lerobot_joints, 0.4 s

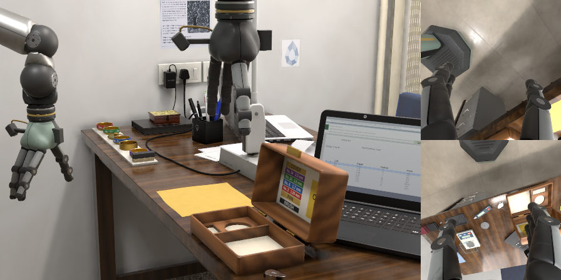R joints 125 -1 -114 81 -72 38 81, 533 41 324, 0 0 -100, 0 100 0, 126, tips 0 -75 145, 23 74 147, 0 74 147, -23 74 147. L joints 76 115 -102 137 -69 -14 -19, 198 468 93, 0 1 -100, 62 79 0, 126, tips 0 76 145, 23 -74 147, 0 -74 147, -23 -103 129. Torso joints 720. Base. Camera 330 -926 529, 16 96 -24, 99 -17 0
{"right_j1.pos": 124.5, "right_j2.pos": -1.0, "right_j3.pos": -113.9, "right_j4.pos": 81.2, "right_j5.pos": -71.5, "right_j6.pos": 37.7, "right_j7.pos": 81.0, "right_grip.pos": 100, "right_thumb_x.pos": 0.0, "right_thumb_y.pos": -75.3, "right_thumb_z.pos": 145.1, "right_index_x.pos": 23.0, "right_index_y.pos": 73.6, "right_index_z.pos": 146.7, "right_middle_x.pos": 0.0, "right_middle_y.pos": 73.6, "right_middle_z.pos": 146.7, "right_ring_x.pos": -23.0, "right_ring_y.pos": 73.6, "right_ring_z.pos": 146.7, "left_j1.pos": 76.4, "left_j2.pos": 115.0, "left_j3.pos": -101.6, "left_j4.pos": 137.5, "left_j5.pos": -69.2, "left_j6.pos": -13.6, "left_j7.pos": -18.6, "left_grip.pos": 100, "left_thumb_x.pos": 0.0, "left_thumb_y.pos": 75.6, "left_thumb_z.pos": 145.0, "left_index_x.pos": 23.0, "left_index_y.pos": -74.0, "left_index_z.pos": 146.6, "left_middle_x.pos": 0.0, "left_middle_y.pos": -74.0, "left_middle_z.pos": 146.6, "left_ring_x.pos": -23.0, "left_ring_y.pos": -102.5, "left_ring_z.pos": 129.2, "t1.pos": 719.9, "forward.pos": 0.0, "left.pos": 0.0, "turn_left.pos": 0.0}

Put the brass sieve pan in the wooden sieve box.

{"right_j1.pos": 124.5, "right_j2.pos": -1.1, "right_j3.pos": -113.9, "right_j4.pos": 81.1, "right_j5.pos": -71.6, "right_j6.pos": 37.8, "right_j7.pos": 81.1, "right_grip.pos": 100, "right_thumb_x.pos": 0.0, "right_thumb_y.pos": -75.3, "right_thumb_z.pos": 145.1, "right_index_x.pos": 23.0, "right_index_y.pos": 73.6, "right_index_z.pos": 146.8, "right_middle_x.pos": 0.0, "right_middle_y.pos": 73.6, "right_middle_z.pos": 146.8, "right_ring_x.pos": -23.0, "right_ring_y.pos": 73.6, "right_ring_z.pos": 146.8, "left_j1.pos": 76.4, "left_j2.pos": 115.1, "left_j3.pos": -101.7, "left_j4.pos": 137.4, "left_j5.pos": -69.1, "left_j6.pos": -13.6, "left_j7.pos": -18.9, "left_grip.pos": 100, "left_thumb_x.pos": 0.0, "left_thumb_y.pos": 75.7, "left_thumb_z.pos": 144.9, "left_index_x.pos": 23.0, "left_index_y.pos": -74.1, "left_index_z.pos": 146.5, "left_middle_x.pos": 0.0, "left_middle_y.pos": -74.1, "left_middle_z.pos": 146.5, "left_ring_x.pos": -23.0, "left_ring_y.pos": -102.8, "left_ring_z.pos": 129.4, "t1.pos": 719.9, "forward.pos": 1.7, "left.pos": 67.0, "turn_left.pos": -1.6}
